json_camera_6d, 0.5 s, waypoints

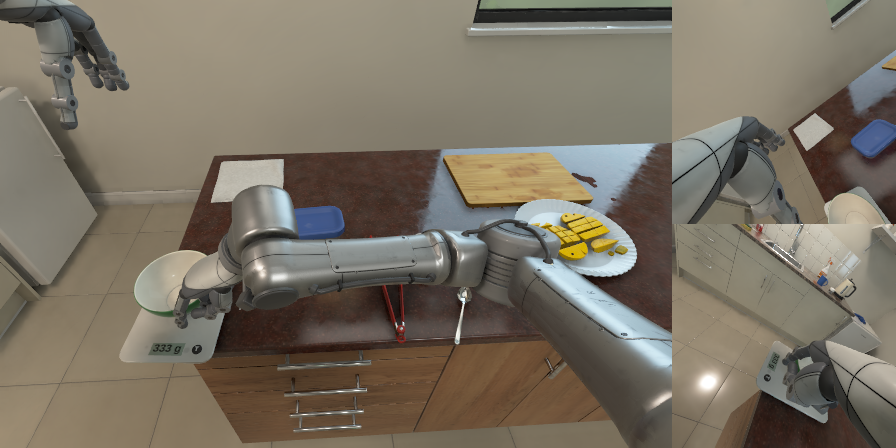R -184 155 567, 6 73 68, -99 -3 13, 0, tips 27 85 102, 31 118 132, 5 43 70, -11 40 63. L -321 -169 460, 0 73 68, 6 68 -73, 104, tips 9 10 133, 25 -112 135, 6 -113 135, -11 -113 131. Camera 614, 0 -73 -68
{"right": {"position": [-0.184, 0.155, 0.567], "rotation": [-0.118, 0.681, -0.723, -0.991, -0.033, 0.131], "gripper": 0.000, "thumb": [0.027, 0.085, 0.102], "index": [0.031, 0.118, 0.132], "middle": [0.005, 0.043, 0.070], "ring": [-0.011, 0.040, 0.063]}, "left": {"position": [-0.321, -0.169, 0.460], "rotation": [0.998, -0.038, 0.041, 0.056, 0.678, -0.733], "gripper": 0.104, "thumb": [0.009, 0.010, 0.133], "index": [0.025, -0.112, 0.135], "middle": [0.006, -0.113, 0.135], "ring": [-0.011, -0.113, 0.131]}}

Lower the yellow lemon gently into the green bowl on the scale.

{"right": {"position": [-0.184, 0.139, 0.551], "rotation": [-0.118, 0.678, -0.725, -0.991, -0.030, 0.133], "gripper": 0.000, "thumb": [0.027, 0.085, 0.102], "index": [0.031, 0.118, 0.132], "middle": [0.006, 0.043, 0.070], "ring": [-0.011, 0.041, 0.064]}, "left": {"position": [-0.321, -0.169, 0.461], "rotation": [0.998, -0.038, 0.042, 0.056, 0.679, -0.732], "gripper": 0.104, "thumb": [0.009, 0.010, 0.133], "index": [0.025, -0.112, 0.135], "middle": [0.006, -0.113, 0.135], "ring": [-0.011, -0.113, 0.131]}}
